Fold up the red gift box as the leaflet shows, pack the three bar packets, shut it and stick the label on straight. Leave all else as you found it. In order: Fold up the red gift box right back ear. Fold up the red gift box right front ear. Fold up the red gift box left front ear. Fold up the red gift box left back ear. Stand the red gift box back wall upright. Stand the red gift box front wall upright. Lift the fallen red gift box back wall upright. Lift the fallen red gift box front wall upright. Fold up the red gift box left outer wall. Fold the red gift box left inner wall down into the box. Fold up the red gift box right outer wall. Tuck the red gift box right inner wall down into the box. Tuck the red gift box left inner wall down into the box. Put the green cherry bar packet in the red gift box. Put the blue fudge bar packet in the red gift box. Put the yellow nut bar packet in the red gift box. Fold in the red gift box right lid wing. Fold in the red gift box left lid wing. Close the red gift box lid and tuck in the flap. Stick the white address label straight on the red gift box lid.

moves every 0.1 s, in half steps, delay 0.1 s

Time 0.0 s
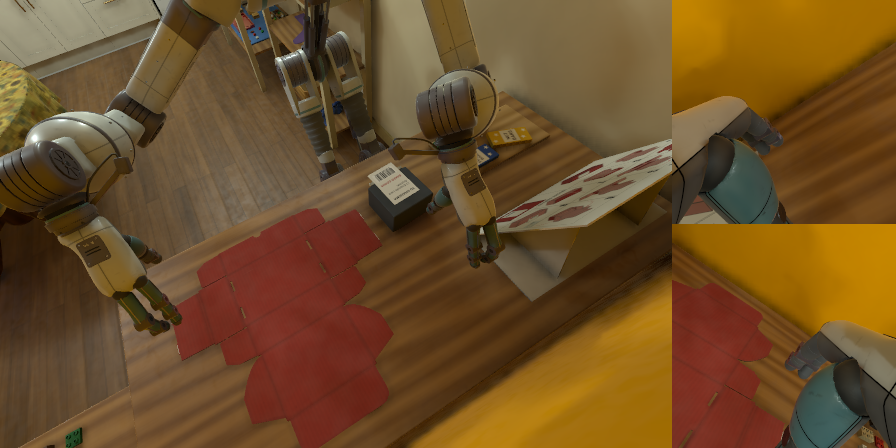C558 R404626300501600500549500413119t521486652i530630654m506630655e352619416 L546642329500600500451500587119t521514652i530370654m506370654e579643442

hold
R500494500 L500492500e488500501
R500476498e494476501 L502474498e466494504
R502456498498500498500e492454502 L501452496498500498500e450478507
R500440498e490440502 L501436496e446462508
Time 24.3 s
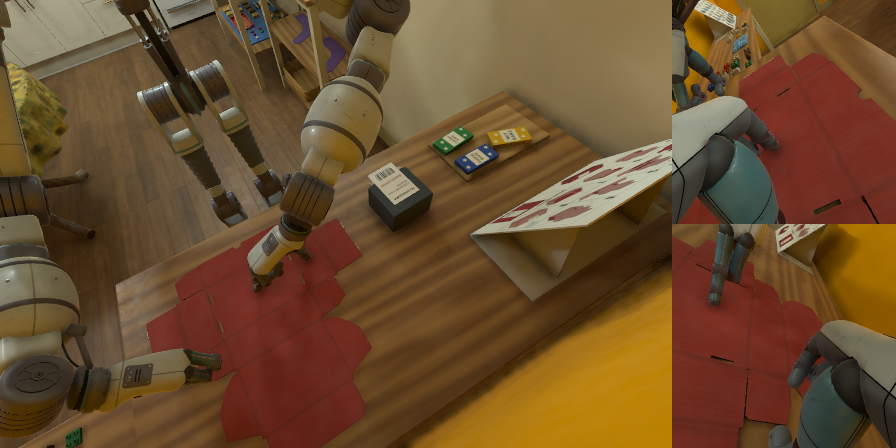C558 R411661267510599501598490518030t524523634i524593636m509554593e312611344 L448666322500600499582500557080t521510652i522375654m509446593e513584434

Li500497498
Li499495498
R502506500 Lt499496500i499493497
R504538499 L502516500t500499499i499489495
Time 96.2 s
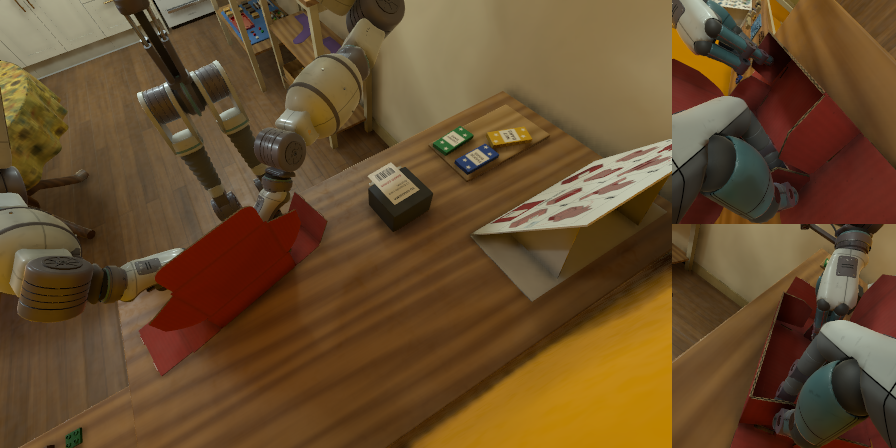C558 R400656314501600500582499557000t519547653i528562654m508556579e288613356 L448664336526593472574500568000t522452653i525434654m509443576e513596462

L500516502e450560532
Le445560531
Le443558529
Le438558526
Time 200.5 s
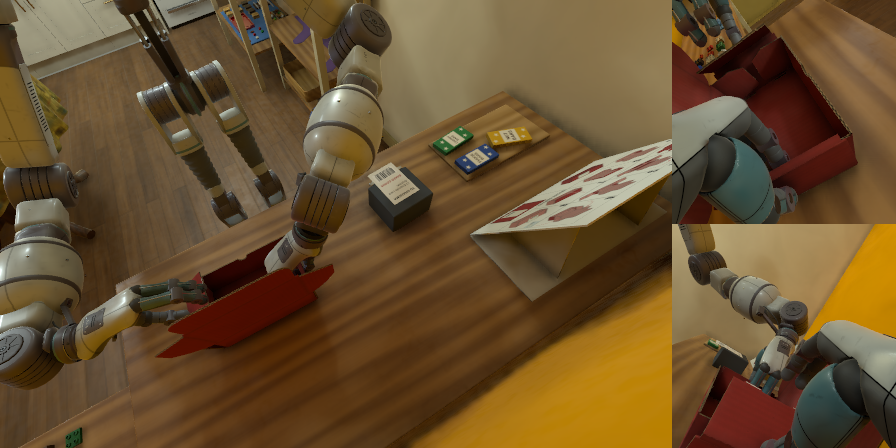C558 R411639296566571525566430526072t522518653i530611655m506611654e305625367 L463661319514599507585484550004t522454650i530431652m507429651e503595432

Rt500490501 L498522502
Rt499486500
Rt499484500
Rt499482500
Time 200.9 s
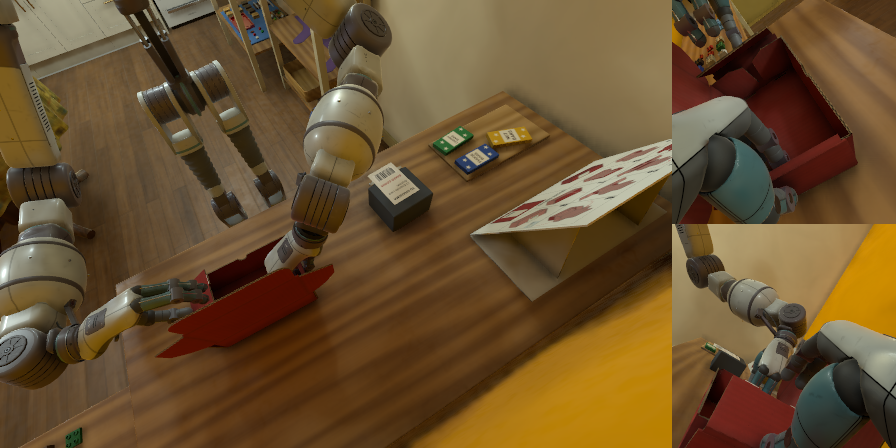C558 R412639296567569526565428525070t523520653i530611655m506611654e306626367 L463661319514599507585484550004t522454650i530431652m507429651e503596432

Rt499481500
Rt499480499
Rt499481499
Rt499483498
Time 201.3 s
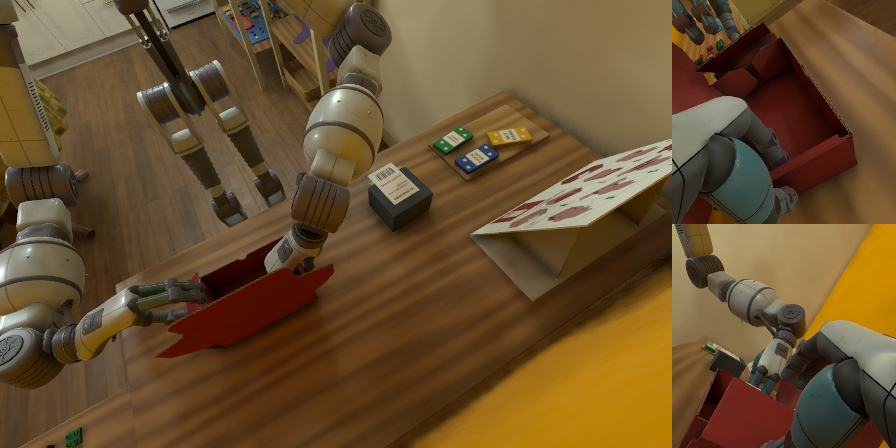C558 R411638296567570525565428525080t522510654i530611655m506611654e306625367 L463661319514599507585484550004t522454650i530431652m507429651e503595432

R511520504t499488498
Rt500495499
Rt501502501
Rt502507502
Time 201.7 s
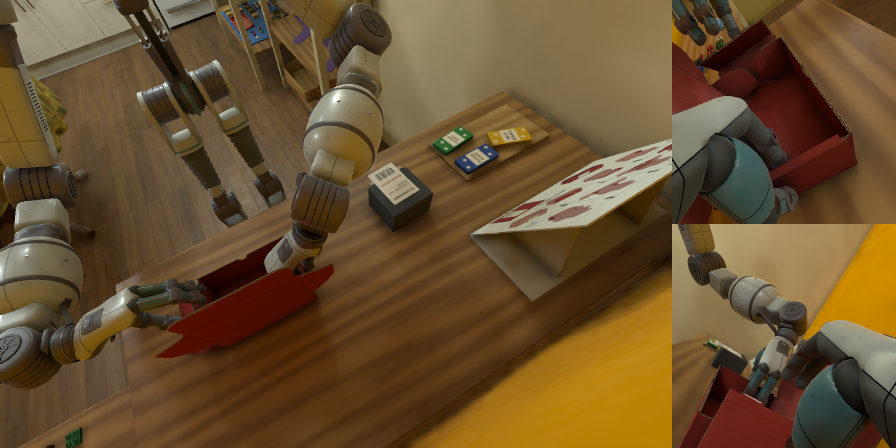C558 R410639295566571525566430526099t520491651i530611655m506611654e305625367 L463661319514599508585484550004t522455650i530431652m507429651e503596432

Rt502510502
Rt502513501
Rt502515501
Rt502514501
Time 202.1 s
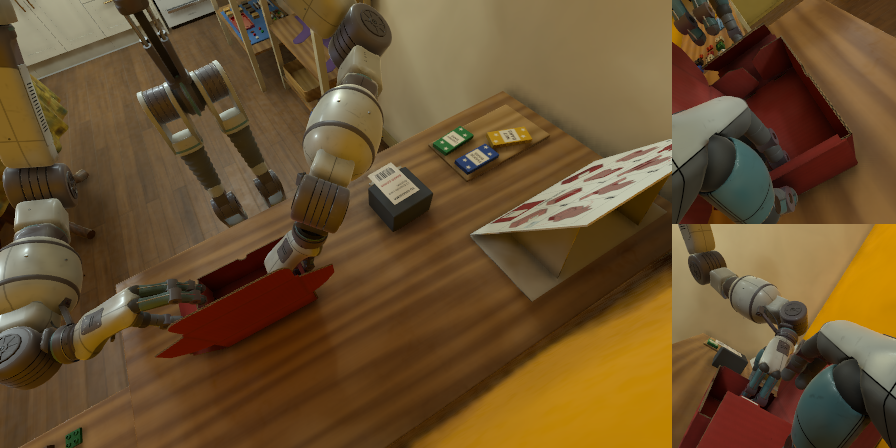C558 R410639295566571524567430526095t520495652i530611655m506611654e305625367 L463661319514599507585484550004t522455650i530431652m507429651e503596432

Rt502510501
Rt501506501
Rt500499500
Rt500494500
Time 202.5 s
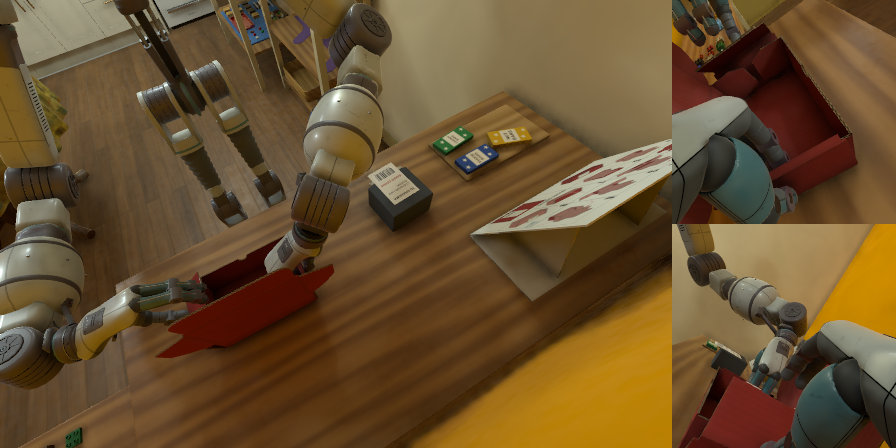C558 R411639296566571525566429525076t523514653i530611655m506611654e305625367 L463661319514599507585484550004t522454650i530431652m507429651e503596432

Rt499490500
Rt499488500
Rt499486500
Rt499485500
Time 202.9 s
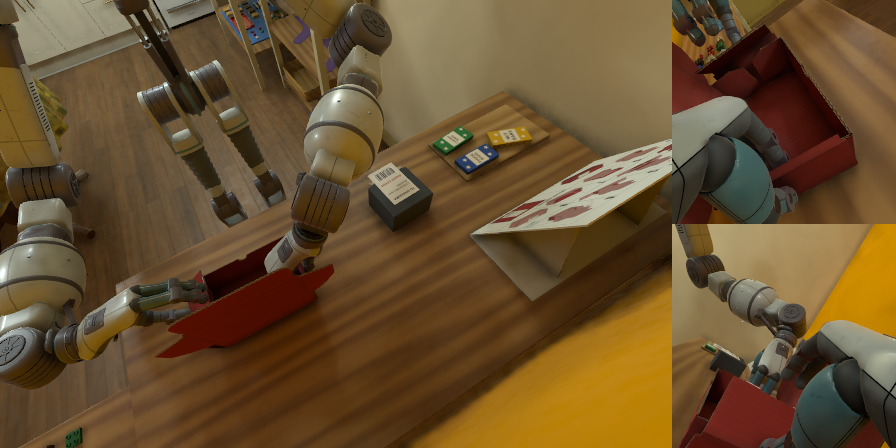C558 R411639296567570525565428525075t523515653i530611655m506611654e306626367 L463661319514599507585484550004t522454650i530431652m507429651e503596432

Rt498484500
Rt499484500
Rt499486499
Rt499489499
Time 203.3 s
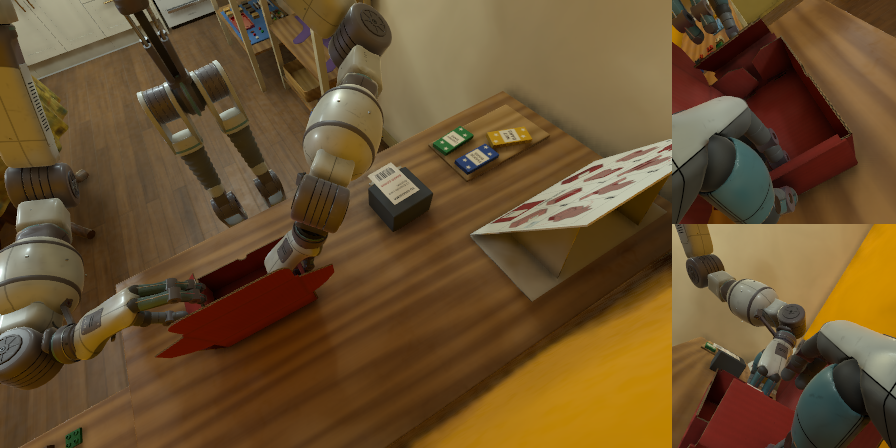C558 R411638296567570525565429525084t522506653i530611655m506611654e305625367 L463661319514599507585484550004t522454650i530431652m507429651e503595432

hold
Rt500501500
R509516502t501500500i500505500m500505500
R494514493506498490500i500506500
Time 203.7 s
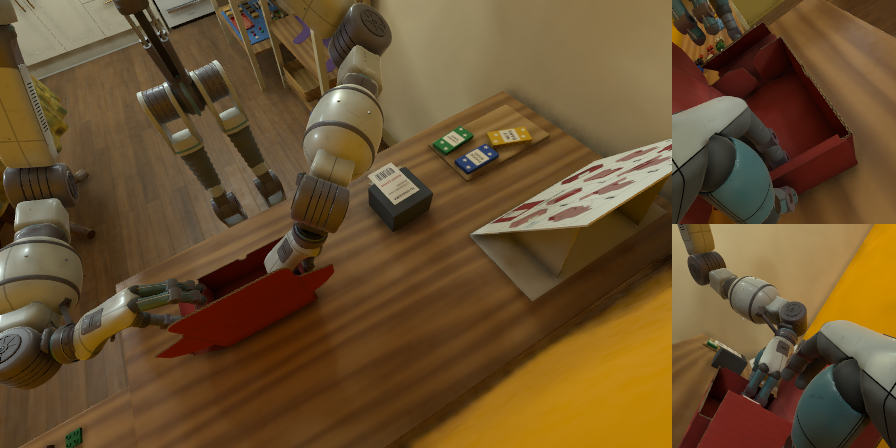C558 R410639295566571525566430526097t520493652i530611655m506611654e305625367 L463661319514599507585484550004t522455650i530431652m507429651e503596432

R476514483506496488500t501502501
R461524474506496488500t502503501m500502500
R457534473506498488500t501504501
R467548481t500504501
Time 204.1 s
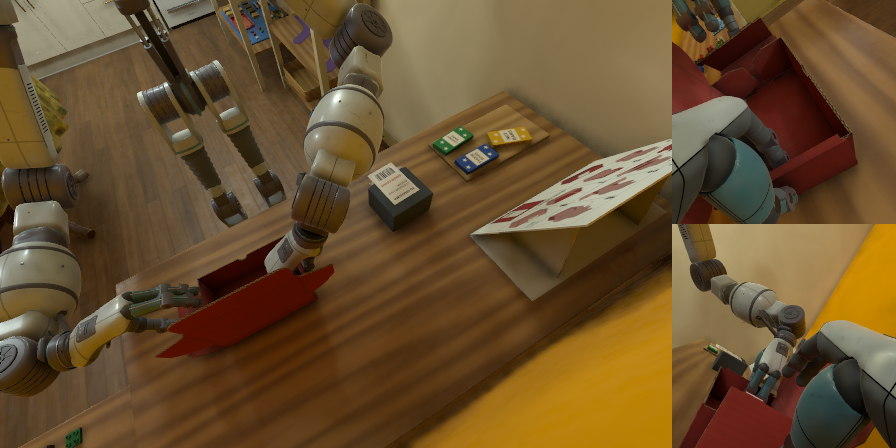C558 R406641293568568527563427526101t521495653i530616655m506616654e305625365 L463661319514599507585484550004t522454650i530431652m507429651e503596432

R483556489503500495500t500504500
R504550499502500498500
R518534506502500498500
R527510510
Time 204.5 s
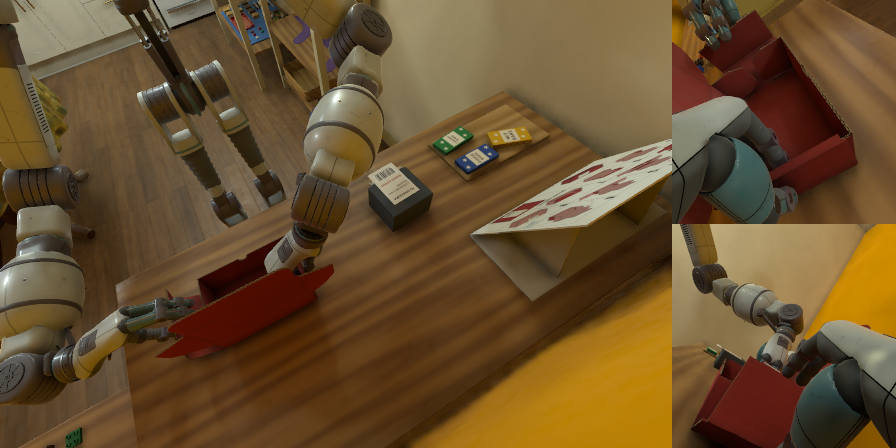C558 R402650291571564529559423524097t522499653i530616655m506617654e307625365 L463661319514599507585484550004t522454650i530431652m507429651e503596432

R527490510502498500500
R528476506502498498500e505498497
R530474504502498498500
R531474501502498498500
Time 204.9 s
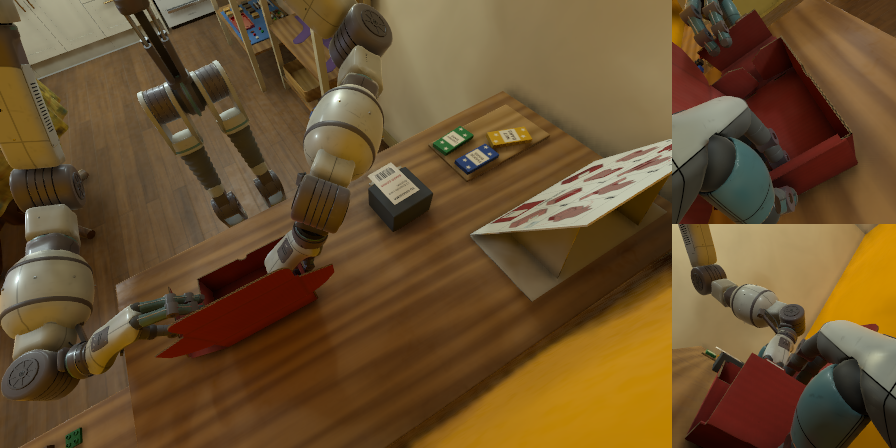C558 R408648293572563530558422524097t522499653i530616655m506617654e310625365 L463661319514599507585484550004t522454650i530431652m507429651e503595432

R533478503503498497500
R536482504503498495500t499501501
R536486506501498496500
R534488507501498496500
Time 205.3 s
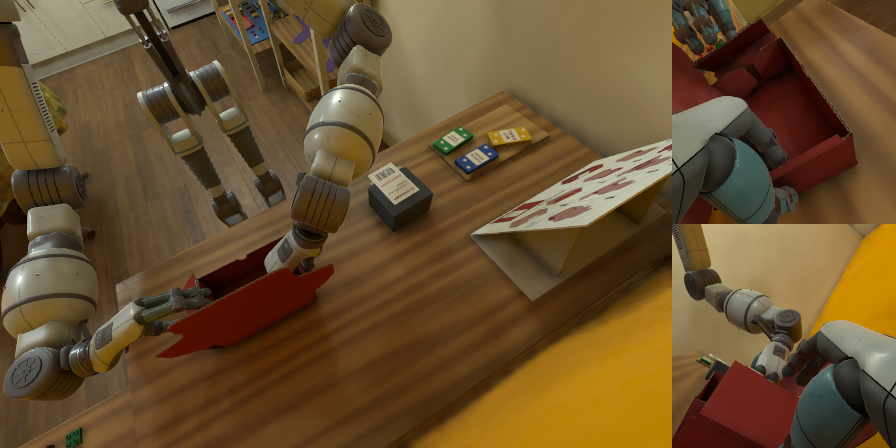C558 R414643294573561532556421524098t522498653i530616655m506617654e313625364 L463661319514599507585484550004t522454650i530431652m507429651e503595432

R532492507
R521498503502498498500t499504500
hold
Rt499505501
